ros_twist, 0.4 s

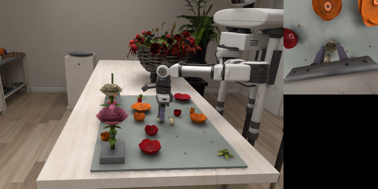R 677 138 945, 0 0 -100, -24 -97 0, 37. Base. Camera 1053 999 1381, -29 -90 -33, -96 29 4

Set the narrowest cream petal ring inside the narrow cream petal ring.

twist: {linear: {x: 0.002, y: -0.001, z: 0.031}, angular: {x: 0.00, y: 0.00, z: 0.00}}
gripper: {position: 0.036}
cmd_vel: {linear: {x: 0.000, y: 0.000}, angular: {z: 0.000}}
